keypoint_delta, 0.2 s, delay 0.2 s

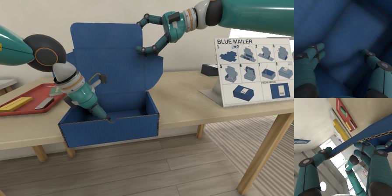R -28 0 439, -95 31 7, 23 83 -51, 55, tips 0 -36 145, 12 35 146, -12 36 146. L -144 239 336, 27 91 32, 69 5 -72, 92, tips 0 55 145, 12 -54 147, -12 -53 147. Base. Head -11 26. Camera 1061, 0 44 90, 100 0 0

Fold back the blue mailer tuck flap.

R500513481504479509495489550i500499500m500500500 L497519499507500487494504500t500505500i500500500m500493500 B500500500
